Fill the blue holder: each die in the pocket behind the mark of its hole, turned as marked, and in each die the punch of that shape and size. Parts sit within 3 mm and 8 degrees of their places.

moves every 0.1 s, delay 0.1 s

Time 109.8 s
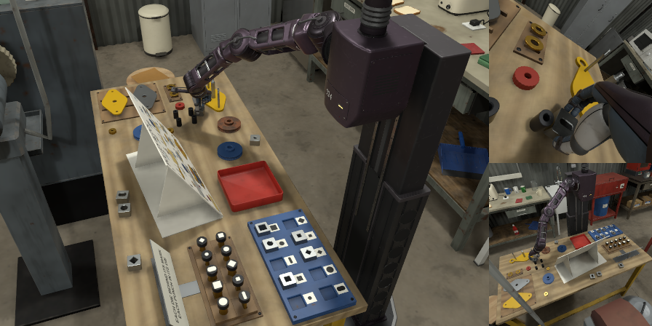C541 R455751626500600500516500599038t513514605i520564606m506564605r491533556l482533550e501663584

Ri500494500
Ri500494500m500495500
Rt500505499i500497499m500498499
Rt501516497i499494498m499495498r500500498l500500498
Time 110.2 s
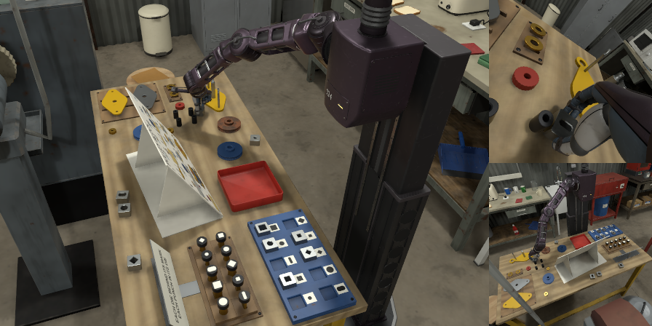C541 R455750627500600500516500599035t512512605i520558606m506559605r491533556l482533550e501663584

Rt502525495i499491497m499492497r500500497
Rt502525494i499489497m499491497l501500498
Rt502525494i499487497m500489497r500500497l501500498
hold
Ri498487496m500489496r500500498l500500498
Rr500500498l500500498
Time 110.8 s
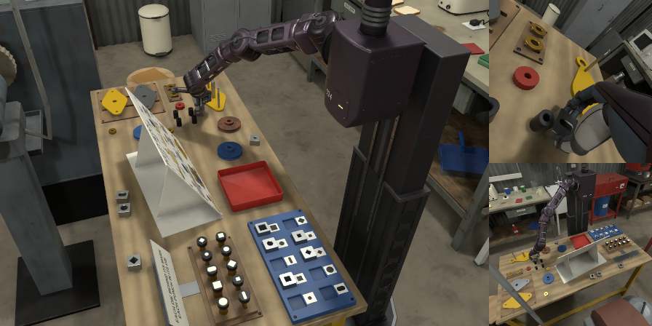C541 R455751626500600500516500599031t512515604i520558605m505559605r491533553l483533547e501663584

hold
Rr500500498l500501498
hold
Rr500501498
hold
R501496499
R501489499t503525493r500501499l500501499
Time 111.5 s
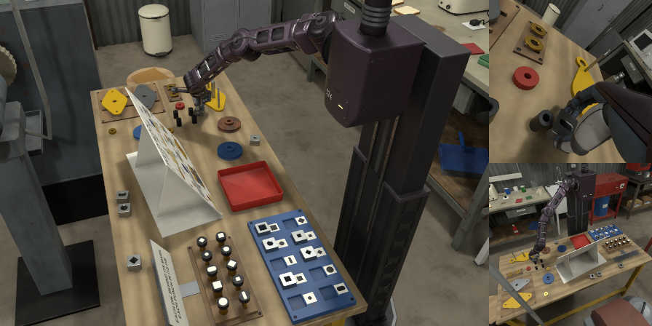C541 R455750626500600500516500599031t512515604i520557605m506558605r492534549l482534544e501663584

R501483499501497500500e501479513
R502481498501492500500e503475517
R502479497500488500500
R502477495499484500500r500501499l500501499
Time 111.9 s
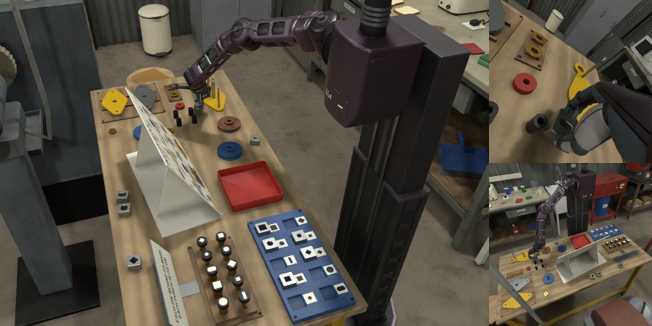C541 R455745626500600501509499600031t513515604i520558605m506558605r492535548l482535543e501656588

R502476493499482500500
R502478490500481500500
R502479487500480500500
R502481485500480500500
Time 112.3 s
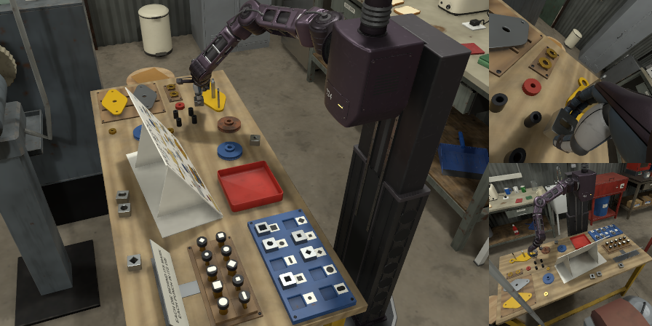C541 R455736624500600500485500599031t513515604i520558605m506558605r492535547l482536542e507646598

R503484484500479500500
R503486483500480500500
R502488482500480500500
R502490482499480500500
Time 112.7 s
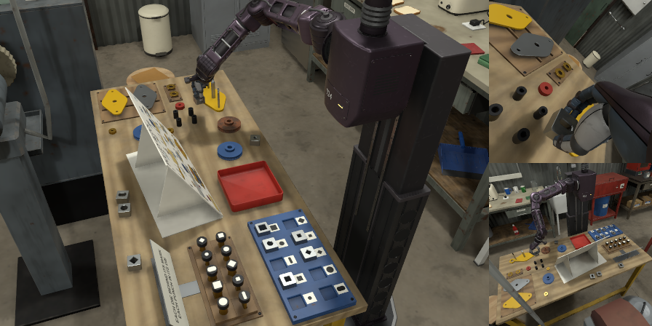C541 R456730617500600501458499591031t513515604i520558605m506558605r492535547l482536542e515641604

R502491481499480500500
R503491481500480500500
R503491481500479500500
R503492481500479500500
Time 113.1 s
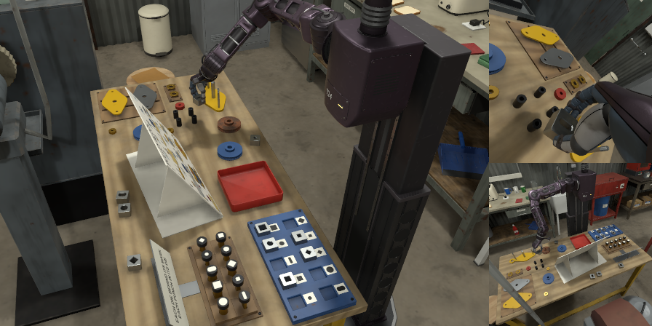C541 R457727610500600501435500576031t513515604i520558605m506558605r492535547l482536542e520638607

R502492480500480500500
R502492480500480500500
R502492481499480500500
R502492480499480500500
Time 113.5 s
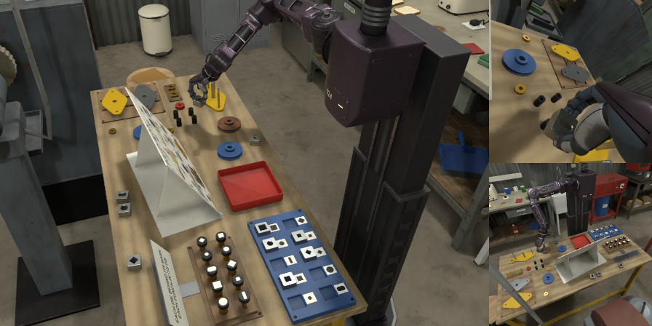C541 R458724603500600501416500555031t513515604i520558605m506558605r492535547l482536542e525637610

R503492480500480500500t501525493r500501500
R503491479500480500500
R503491478500480500500
R502490477500480500500
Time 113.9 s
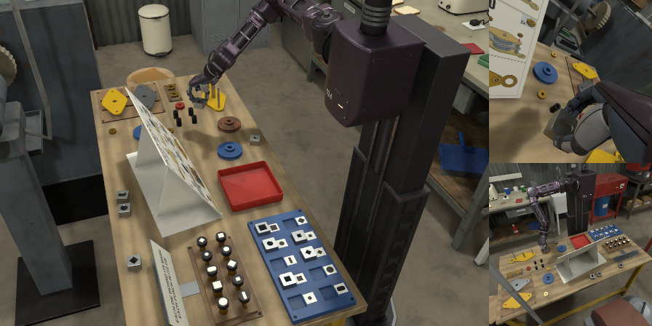C541 R458721596500600500405500530031t512515604i520558605m506559605r492536547l482536542e529636611

R502491478500481500500
R502492480499484500500
R502492482500488500500
R502493484500491499500
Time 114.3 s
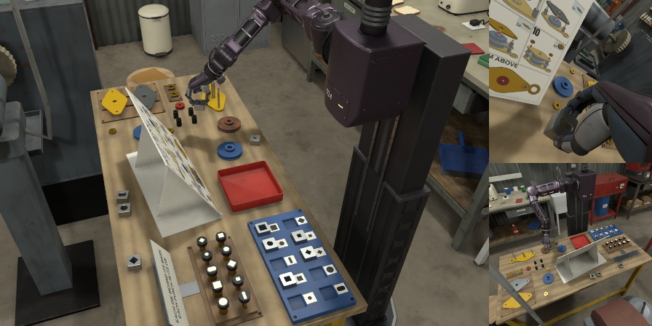C541 R459718588500600500400500506031t512515604i520558605m506559605r492536547l482536542e531635612

R502492481500494499500
R503490474
R504486464
R504483455
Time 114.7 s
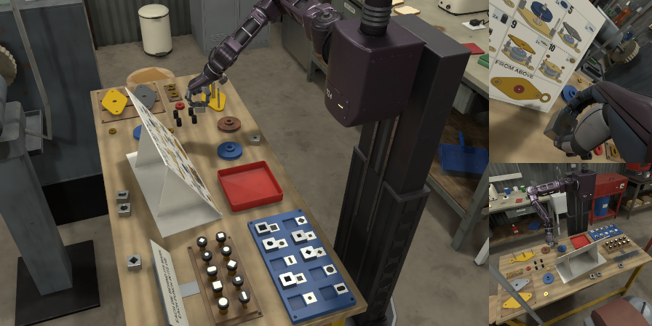C541 R460715579501600500400501499031t512515604i520558605m506559605r492536547l482536542e530634612

R504480449
R505479446
R506478445
R506478445e469502485
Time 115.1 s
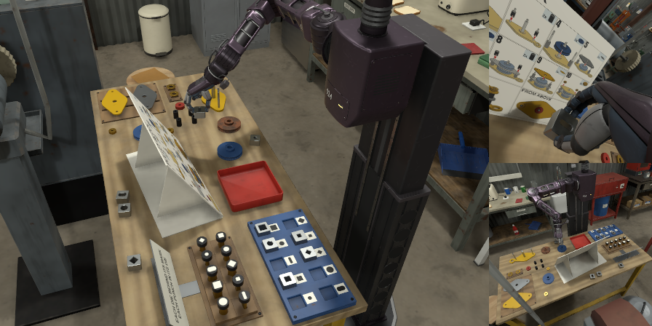C541 R462707560500600500400500499031t512515604i520558605m506559605r492536547l482536542e524635609

R505478445e464499481
R505478444e460497475
R505479445e459496471
R505479446
